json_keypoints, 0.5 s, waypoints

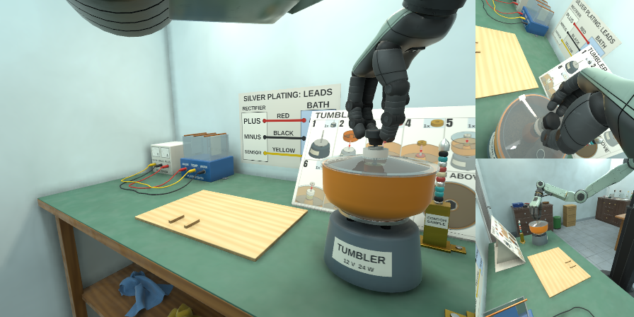R 752 -147 238, 0 -1 -100, 56 83 0, 36, tips 20 29 149, 31 83 150, 8 83 150, -13 48 80. Camera 334 -336 272, 59 79 -18, 79 -61 -4
{"arm": {"points": [751.8, -146.1, 358.0, 736.4, -169.8, 238.1, 767.7, -123.9, 237.9], "thumb": [19.6, 28.6, 148.6], "index": [31.1, 83.1, 149.8], "middle": [8.3, 83.4, 149.8], "ring": [-13.4, 48.2, 79.6]}}

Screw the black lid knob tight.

{"arm": {"points": [751.8, -146.4, 360.0, 745.9, -174.3, 240.1, 758.2, -119.4, 239.9], "thumb": [19.0, 28.9, 148.6], "index": [31.1, 83.8, 149.7], "middle": [8.3, 83.7, 149.7], "ring": [-13.4, 48.2, 79.7]}}
